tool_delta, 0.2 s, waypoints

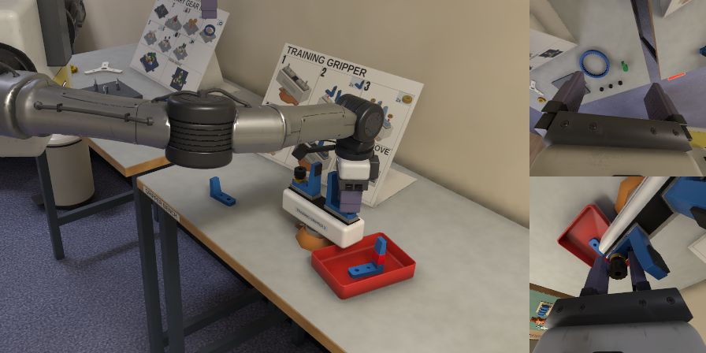R 172 612 1001, 0 100 0, 4 0 100, 33. L -140 404 1627, 0 100 0, 6 0 -100, 94. Base. Camera 745, 1 49 87, 100 -2 0

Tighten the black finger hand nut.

R500500500500500447500 L500500500 B500500500
